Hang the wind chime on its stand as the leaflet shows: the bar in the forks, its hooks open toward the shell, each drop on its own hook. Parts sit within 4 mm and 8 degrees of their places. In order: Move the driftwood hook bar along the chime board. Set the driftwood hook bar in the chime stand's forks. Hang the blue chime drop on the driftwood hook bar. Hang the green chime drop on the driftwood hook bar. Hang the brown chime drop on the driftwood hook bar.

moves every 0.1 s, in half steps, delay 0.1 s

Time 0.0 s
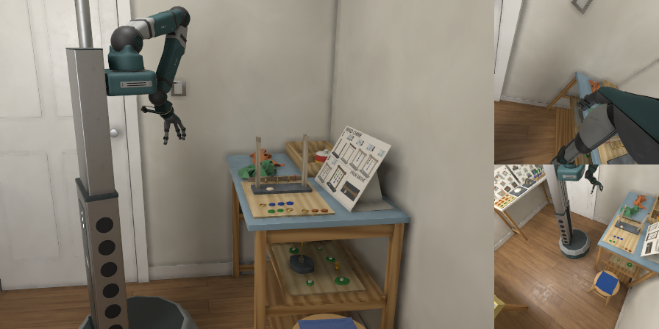C515 R414600727499600500546500589096t515488623i521606624m504606625e423469737

hold
B500500497
B500500490
B500500479
B500500469
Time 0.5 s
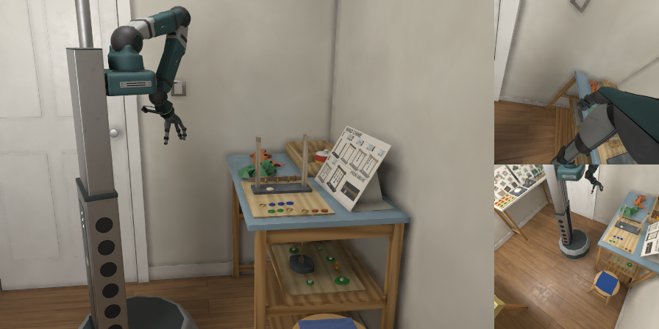C515 R415600726500600500548500588096t515488623i521606624m504606625e424469736

R502500500 B500500459
B500500450
B500500441
B500500434
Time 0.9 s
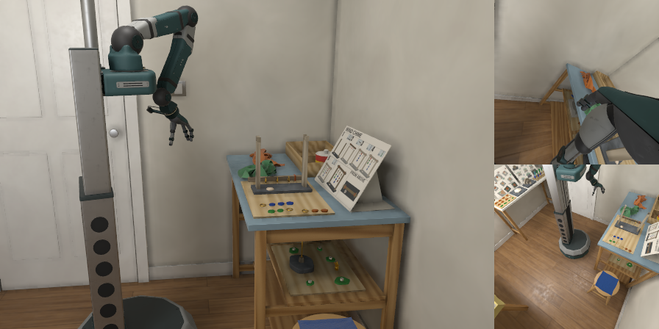C515 R423600720500600500558500581096t515488623i521606624m504606625e433469730

R501500498 B500500428
B500500423
B500500419
B500500417
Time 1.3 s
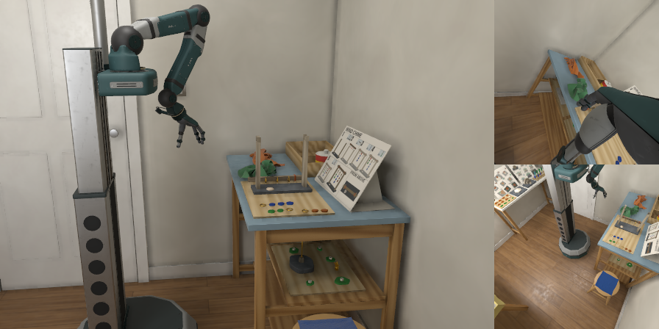C515 R436600708500600500574500567096t515488623i521606624m504606625e446469716

B500500416
B500500416
B500500418
B500500421
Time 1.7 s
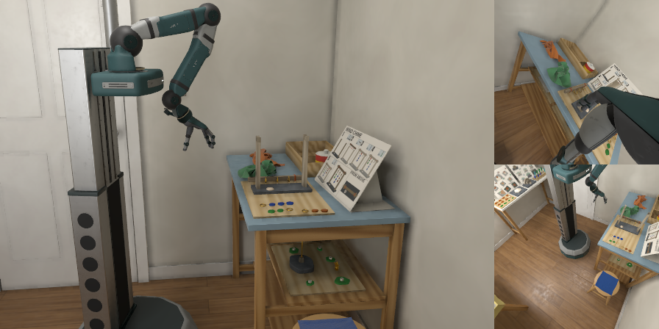C515 R446600691500600500588500547096t515488623i521606624m504606625e459469696

B500500425
B500500431
B500500438
B500500446
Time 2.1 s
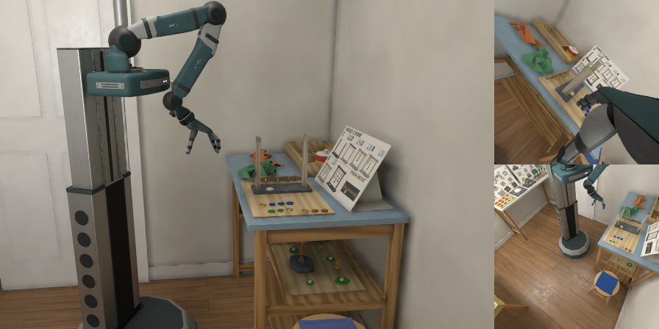C515 R452600675500600500596500527096t515488623i521606624m504606625e465469677

B500500454
B500500464
B500500474
R500500502 B500500484
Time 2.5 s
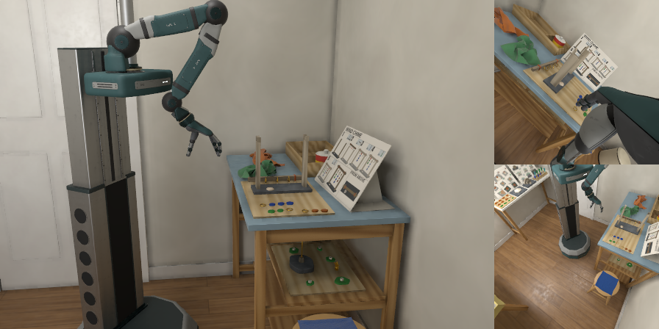C515 R454600665500600500599500515096t515488623i521606624m504606625e467469664

B502500492
B512500488
R500500500 B527499474
B542498457
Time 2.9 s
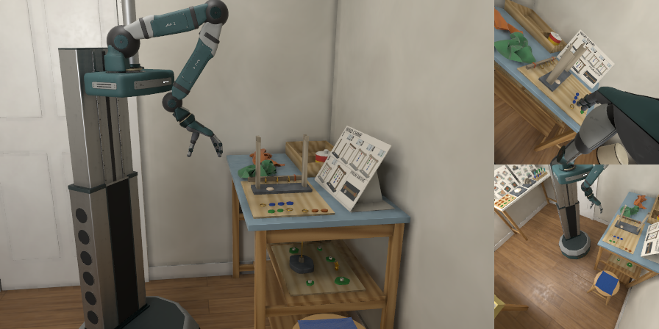C515 R456600661500600500599500511096t515488623i521606624m504606625e469469660

R508502492 B551498448
B554497447
B549498450
B538499462
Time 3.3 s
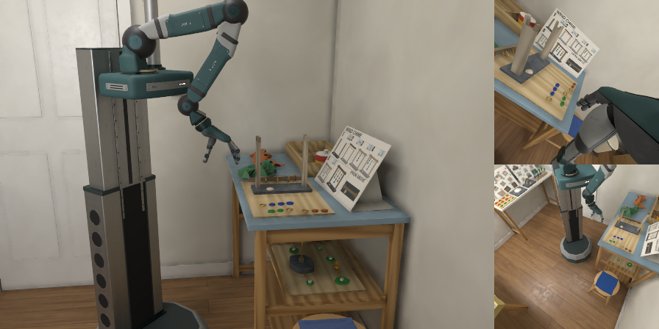C515 R474600637500600501600500496096t515488623i521606624m504606625e485469636

B522499478
R495498505
hold
hold
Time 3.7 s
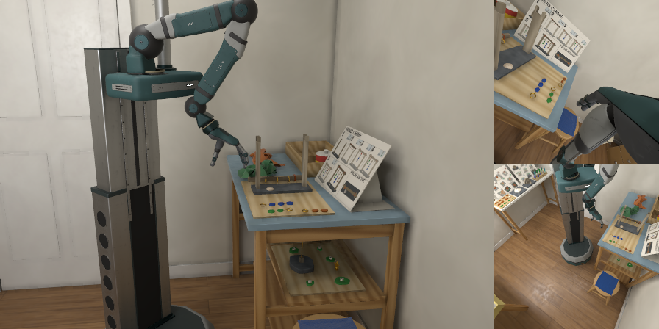C515 R480600628500600501600500491096t515488623i521606624m504606625e493469623

hold
hold
hold
hold
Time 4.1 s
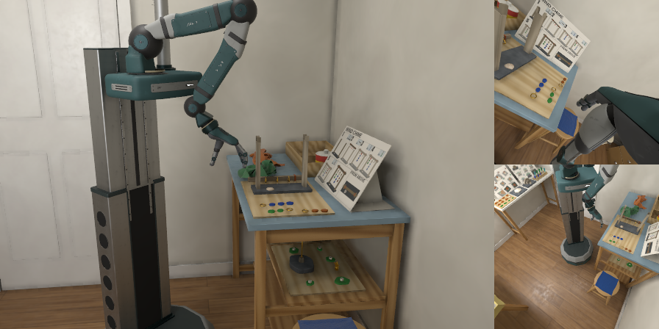C515 R480600628500600501600500491096t515488623i521606624m504606625e492469623

R510500514499494502500t500505501i500495501m500494500
R525502527499486502500t500512501i500488501m500488500
R540502545497476505500t500513501i500486501m500488500
R549502562495470505500t500513500i500489500m500488500
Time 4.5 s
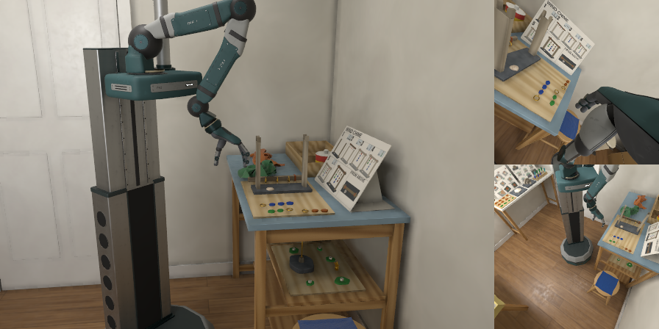C515 R482600630499600500600501496091t515494624i521599626m504600625e492467626

R558502574494464508500t500512500i500489500m500488500
R564502583492462508500t500512500i500489500m500488500
R568502590492462508500t500513500i500489500m500488500
R569504594491464506500t500511500i500489500m500488500
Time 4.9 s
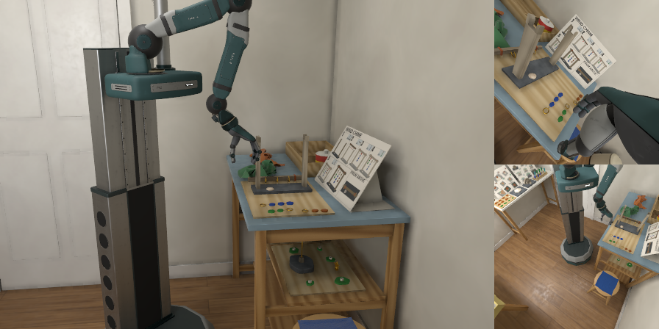C515 R495601646494600493597507523056t515511624i521582626m504583625e489460640

R566504597491464504500t500509500i500495500m500493500
R564504597491464504500t500502500i500494500m500495500
R560506600490464502500t500502500m500497500
R557506603490464502500t500502499i500496499
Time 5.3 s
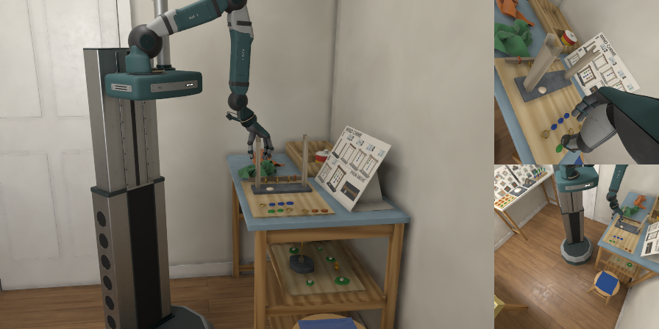C515 R510602665493599484587514547038t515520625i521573626m504573625e485458653

R553506604492464500500t501513498i500491498m500495499
R549508603491464498500t500503500i500497500m500499500
R540512601491464496500t500498501i500502501
R535512598490462494500i500505501
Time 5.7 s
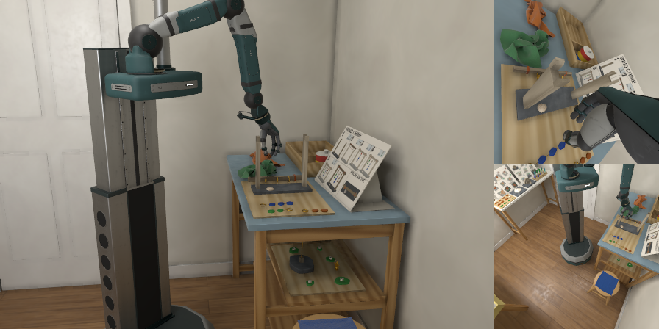C515 R520603683497597477574518565025t516528623i521566624m504570625e482462664

R530516594492462492500m500501500
R527520590491464490500t500499500
R522524585493464489500
R519526582493464487500
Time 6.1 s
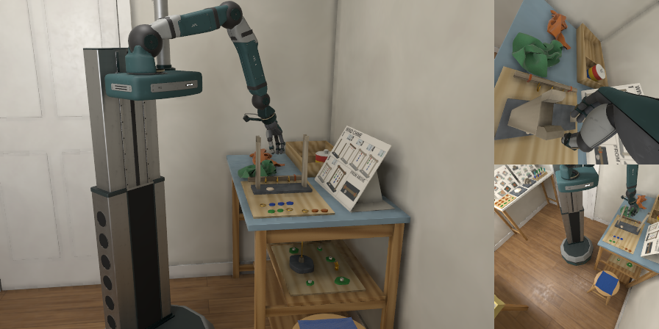C515 R529607704510595470553520582033t515522625i521571626m504571625e480470673

R515530577493464487500
R515534575494464485500
R512540571494466483500
R511544567496466483500
